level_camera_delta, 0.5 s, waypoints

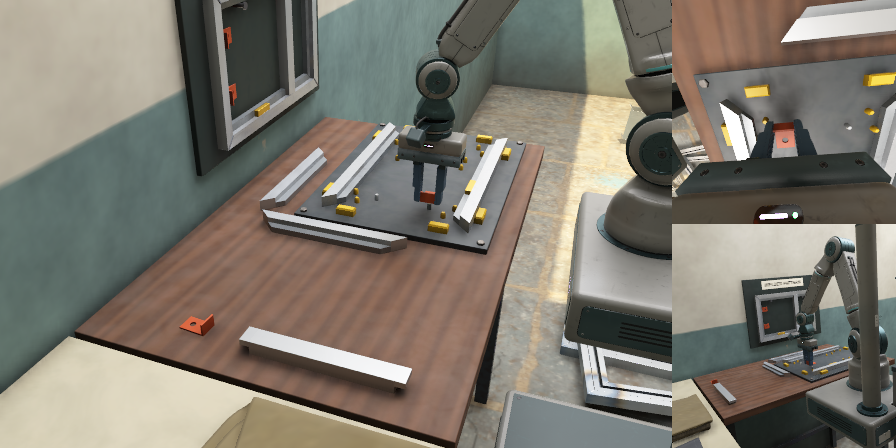R 164 536 1041, 0 100 0, -93 0 38, 27. Camera 588, 0 50 87, 100 1 0

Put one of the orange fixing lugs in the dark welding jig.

R499516500500500500473
